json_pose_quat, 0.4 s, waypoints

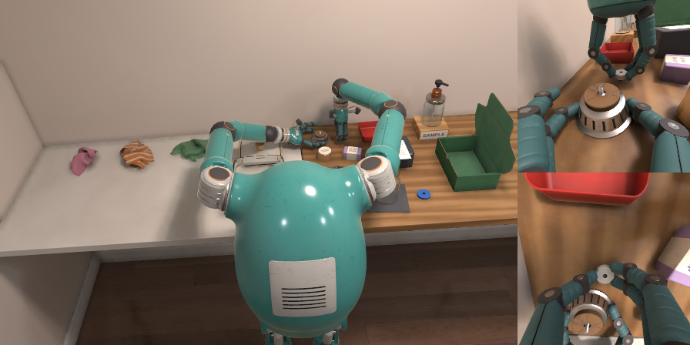R 630 -217 27, -1 -1 -100, -99 -15 1, 16, tips 0 -17 145, 12 16 146, -12 16 146. L 645 -130 19, 24 -92 -31, -97 -21 -14, 78, tips 0 41 146, 12 -69 147, -12 -40 147. Base. Camera -953 37 1216, 76 5 -65, 0 -100 -8
{"right": {"position": [0.630, -0.217, 0.027], "rotation": [0.006, 0.757, -0.654, -0.002], "gripper": 0.016, "thumb": [0.000, -0.017, 0.145], "index": [0.012, 0.016, 0.146], "middle": [-0.012, 0.016, 0.146]}, "left": {"position": [0.645, -0.130, 0.019], "rotation": [0.322, 0.605, -0.539, 0.489], "gripper": 0.078, "thumb": [0.000, 0.041, 0.146], "index": [0.012, -0.069, 0.147], "middle": [-0.012, -0.040, 0.147]}, "base": [0.000, 0.000, 0.000]}

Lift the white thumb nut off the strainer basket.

{"right": {"position": [0.630, -0.218, 0.020], "rotation": [0.007, 0.756, -0.655, -0.002], "gripper": 0.001, "thumb": [0.000, -0.004, 0.139], "index": [0.012, 0.006, 0.143], "middle": [-0.012, 0.007, 0.143]}, "left": {"position": [0.644, -0.131, 0.013], "rotation": [0.320, 0.605, -0.543, 0.487], "gripper": 0.063, "thumb": [0.000, 0.031, 0.145], "middle": [-0.012, -0.020, 0.144]}}
